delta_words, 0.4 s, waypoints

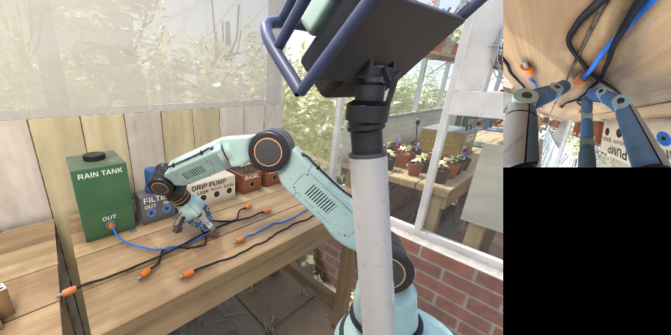R -151 488 804, 44 83 36, -61 -3 80, 19, tips 0 -36 147, 8 4 147, -7 4 147. Base. Camera 527, 0 32 95, 100 -1 0

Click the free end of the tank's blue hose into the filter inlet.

R right 3 down 20 away 1 tipnear 2 tipleft 3t500500500i499500500m500500500 B500500500
